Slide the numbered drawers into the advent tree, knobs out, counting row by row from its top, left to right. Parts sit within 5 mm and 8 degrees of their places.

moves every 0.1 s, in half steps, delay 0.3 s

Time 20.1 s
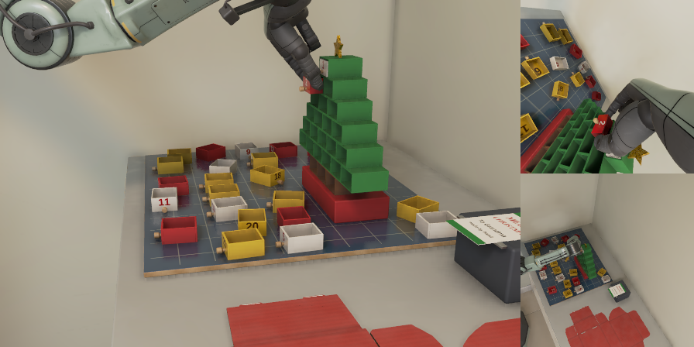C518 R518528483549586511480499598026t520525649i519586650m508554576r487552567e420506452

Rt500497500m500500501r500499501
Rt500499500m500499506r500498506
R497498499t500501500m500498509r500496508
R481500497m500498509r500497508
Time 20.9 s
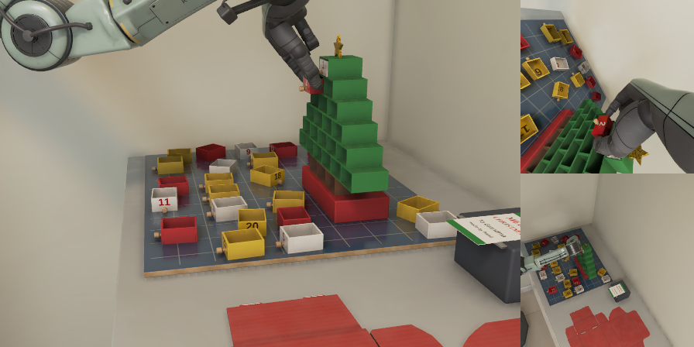C518 R516528482549586511480499598030t520522649i519590651m508552584r487548575e419508452

R493510537
R510504526
R522500513500500500500
R523498504
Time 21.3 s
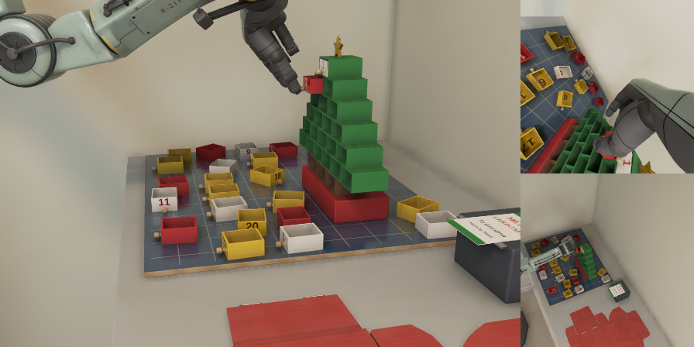C518 R509530486549586510481500598030t520522649i519590651m508552589r487548579e412513454

R518500502
R512498502
R507498502
hold
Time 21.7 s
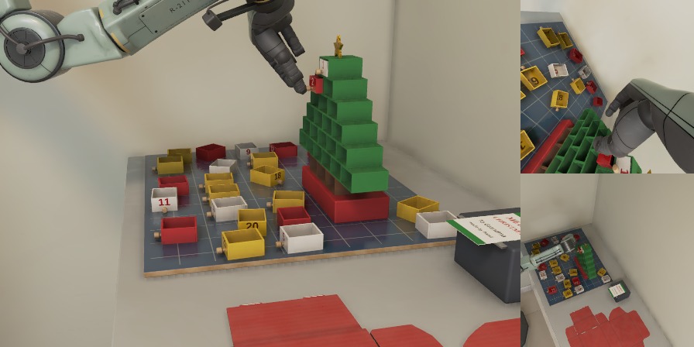C518 R512531490549587510481500598030t520522649i519590651m508552589r487548579e415511456

hold
R500500500
hold
R497500499
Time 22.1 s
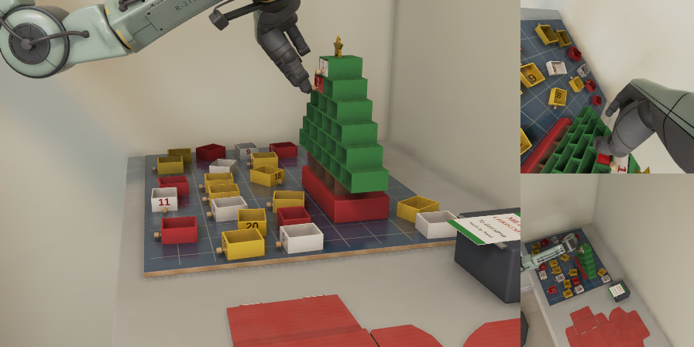C518 R514531491549586510481500598030t520522649i519590651m508552589r487548579e416510456

R480500497
R460504497
R438516512
R422530531
R412540544
R412544550
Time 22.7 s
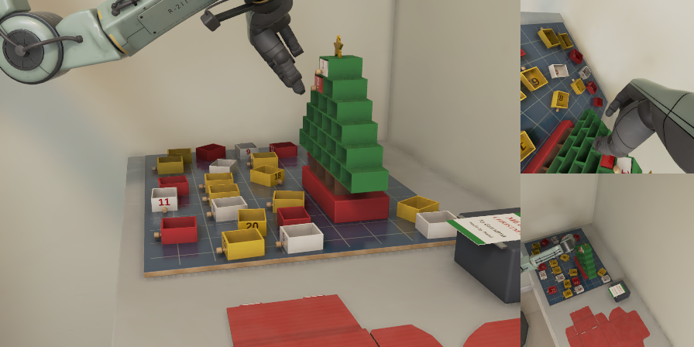C518 R510531490549586510481500598030t520522649i519590651m508552589r487548579e413513455

R412544550500500500500
R414546549
R414546549
R413546552501502502500
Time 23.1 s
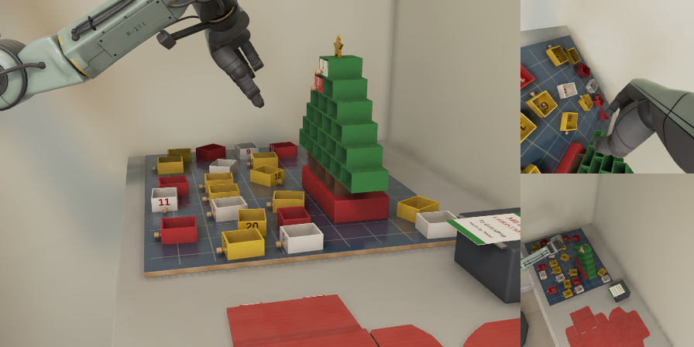C518 R491539499550586510481500598030t520522649i519590651m508552589r487548579e395523459

R413546552
R415546551500500500500
R414548549
R416550548
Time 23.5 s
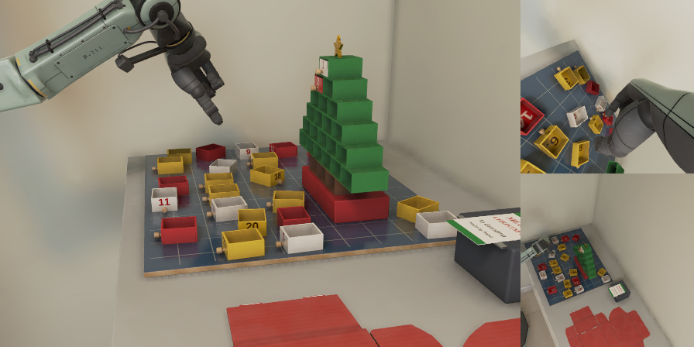C518 R471549510550586509482500598030t520522649i519590651m508552589r487548579e375531460

R423550545
R434548539
R460538524
R486524508
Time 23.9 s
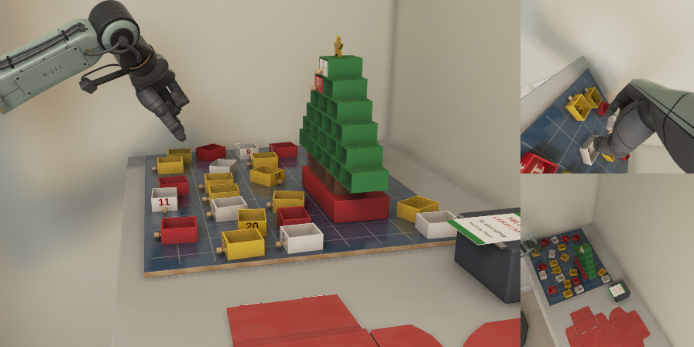C518 R452560521550586508482501598030t520522649i519590651m508552589r487548579e357533458

R498510501
R502504499
hold
hold
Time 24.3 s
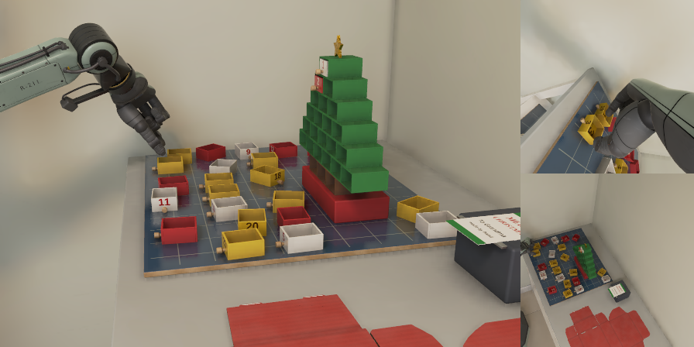C518 R443568526550586508482501598030t520522649i519590651m508552589r487548580e349534455

R498514501
R498528501501502502500
R497530499
R499526498
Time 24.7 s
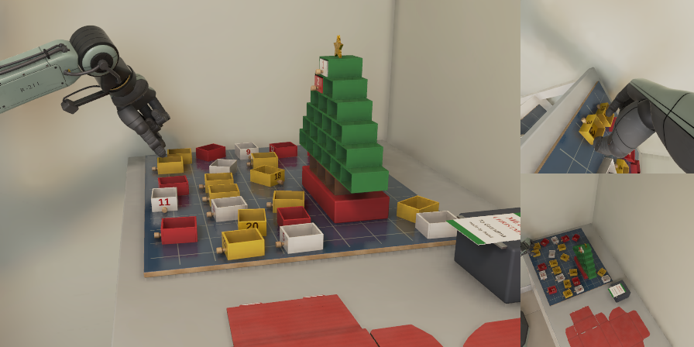C518 R443569526550586509482500598030t520522649i519590651m508552589r487548580e349534455

R500520500
R500514500
hold
hold
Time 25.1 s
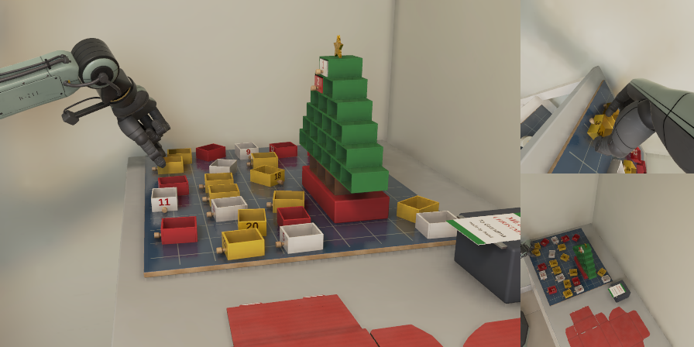C518 R442575526549587509483500599030t520522649i519590651m508552589r487548580e348534454

hold
R500502500t499504500i500494500
Rt499505500i500493500
R500502500t500505500i501492500
Rt500500499i500496499
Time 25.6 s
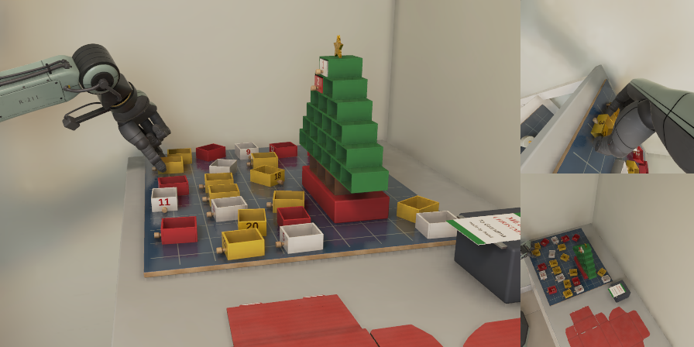C518 R442577526549587509483500599030t520522649i519590651m508552589r487548580e347534454

Rt501504499i501494498
Rt501508499i501490498m500500497r500500497
Rt501512498i501489498m500500496r500500496
R500494500i501490498
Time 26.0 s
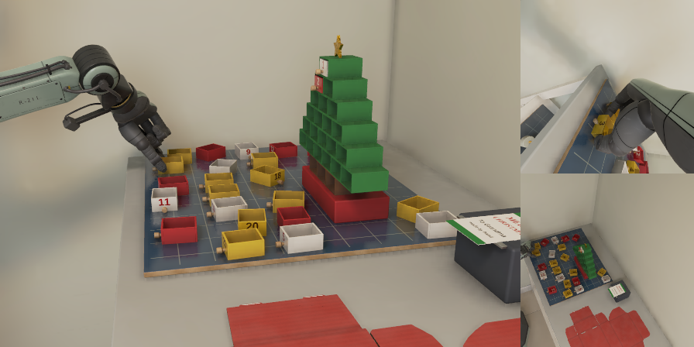C518 R442577526549587509483500599025t519524649i520584650m508552589r487548580e347534454

R500472500m500500496r500500496
R505450496m500500496
R523442478499502498500m500500496r500500497
R546442454500502496500m500500496r500501497
